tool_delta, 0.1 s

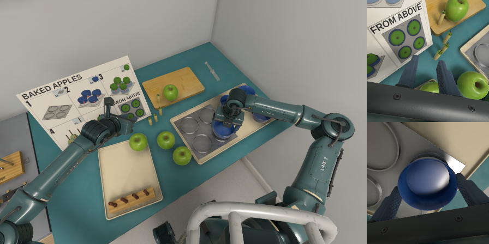R 198 711 391, 0 100 0, 97 0 -26, 91. L -205 626 385, 22 70 68, 95 0 -32, 32. Base. Camera 774, 2 86 51, 100 -2 0

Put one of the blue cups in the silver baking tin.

R499499500501500499495 L500500500 B500500500
